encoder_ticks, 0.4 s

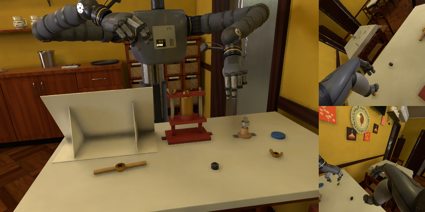R joints 107 81 -95 118 -83 36 -147, 526 -248 435, 21 54 -81, 93 15 34, 59, tips 15 10 124, 24 84 125, 6 84 125, -10 40 66, -22 39 60. L joints 97 30 -109 97 65 -47 44, 591 47 234, 5 6 -100, -82 58 0, 32, tips 15 -23 124, 23 -70 126, 6 -71 125, -10 -40 66, -21 -39 60. Torso joints 741. Camera 1201 -457 465, -89 33 -33, 37 93 -6
3263,2975,968,3385,1101,2455,374,59,15,10,124,24,84,125,6,84,125,-10,40,66,-22,39,60,3153,2387,813,3153,2787,1517,2552,32,15,-23,124,23,-70,126,6,-71,125,-10,-40,66,-21,-39,60,741

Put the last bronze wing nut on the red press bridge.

3265,2974,969,3384,1103,2458,374,59,15,9,124,24,84,125,6,84,125,-10,41,66,-21,39,59,3101,2408,780,2986,2913,1637,2275,34,15,-22,125,23,-71,126,6,-72,125,-10,-40,66,-21,-39,60,739
